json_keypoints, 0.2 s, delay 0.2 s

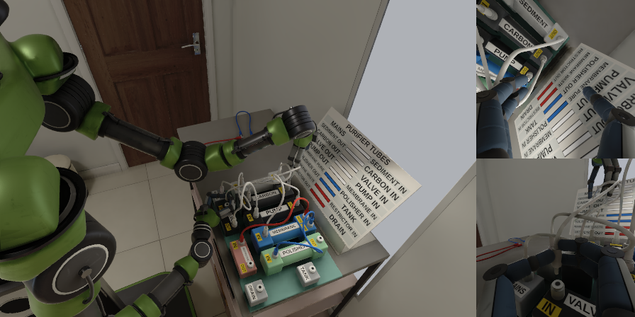R 478 68 965, 88 44 18, 43 -90 6, 4, tips 0 -9 125, 12 11 131, -12 12 131. L 738 22 1099, 13 8 -99, 84 53 15, 85, tips 0 52 145, 12 -50 146, -12 -51 149. Base. Camera 249 -514 1757, 30 65 -70, 91 -41 1
{"right": {"points": [371.9, 15.6, 943.2, 472.6, 78.6, 964.0, 482.9, 57.1, 965.5], "thumb": [0.0, -9.2, 124.7], "index": [11.5, 11.4, 131.3], "middle": [-11.5, 12.1, 130.6]}, "left": {"points": [722.6, 12.3, 1217.9, 781.9, 49.7, 1107.1, 693.6, -5.7, 1091.3], "thumb": [0.0, 51.9, 145.5], "index": [11.5, -50.2, 146.0], "middle": [-11.5, -51.0, 148.6]}, "base": [0.0, 0.0, 0.000]}

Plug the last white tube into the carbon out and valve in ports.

{"right": {"points": [368.5, 14.4, 937.6, 469.9, 75.8, 958.9, 478.5, 57.8, 960.2], "thumb": [0.0, 9.0, 110.4], "index": [11.5, -8.3, 118.0], "middle": [-11.5, -8.1, 117.5]}, "left": {"points": [722.4, 8.0, 1241.3, 781.0, 42.5, 1129.2, 693.0, -14.6, 1115.5], "thumb": [0.0, 51.6, 144.9], "index": [11.5, -51.3, 146.3], "middle": [-11.5, -52.5, 144.6]}, "base": [0.1, -0.1, -0.001]}
